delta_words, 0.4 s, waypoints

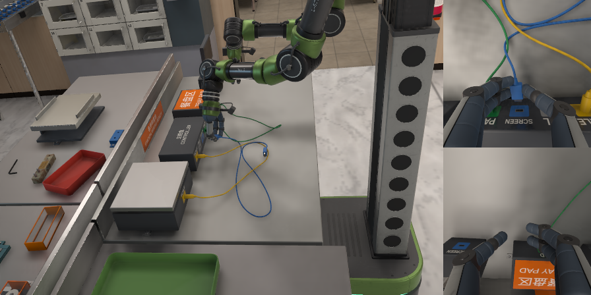R -51 755 1610, -8 100 -1, 2 0 -100, 30, tips 0 -25 145, 12 23 147, -12 23 147. L -137 818 1288, 0 100 9, -34 9 -94, 12, tips 0 15 144, 12 -13 146, -12 -15 147. Base. Camera 866, -8 56 82, 99 14 0

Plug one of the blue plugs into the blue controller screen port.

R right 0 open 1t500500500i500500500m500500500 L left 24 down 1 away 4 tipleft 2 close 12t500488495i500510496m500510496 B500500500
